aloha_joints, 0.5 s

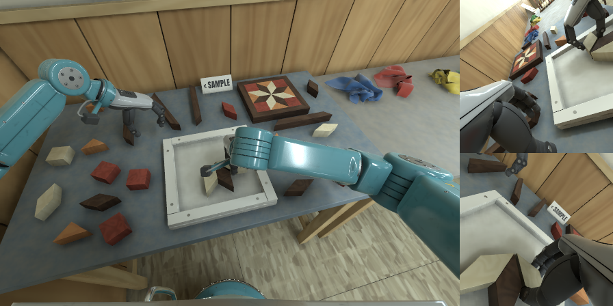R joints 62 19 -77 111 23 -91 73, 458 -8 51, 0 0 -100, 99 15 0, 29, tips 15 23 124, 21 69 126, 4 66 125. L joints 56 44 -40 90 75 -72 -23, 554 235 102, 0 0 -100, -61 79 0, 56, tips 15 -11 124, 21 -82 125, 4 -82 125. Torso joints 310. Base. Camera 142 0 517, 61 0 -80, 0 -100 0
[0.975, 0.766, -0.702, 1.569, 1.305, -1.257, -0.409, 0.58, 0.015, -0.011, 0.124, 0.021, -0.082, 0.125, 0.004, -0.082, 0.125, 1.087, 0.330, -1.345, 1.939, 0.409, -1.590, 1.268, 0.30, 0.015, 0.023, 0.124, 0.021, 0.069, 0.126, 0.004, 0.066, 0.125, 0.310, 0.000, 0.000, 0.000]

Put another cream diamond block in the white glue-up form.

[0.975, 0.766, -0.702, 1.568, 1.305, -1.257, -0.409, 0.59, 0.015, -0.010, 0.124, 0.021, -0.082, 0.125, 0.004, -0.082, 0.125, 1.080, 0.321, -1.351, 1.930, 0.399, -1.585, 1.272, 0.15, 0.017, 0.039, 0.121, 0.021, 0.057, 0.123, 0.004, 0.062, 0.124, 0.310, 0.000, 0.000, 0.000]
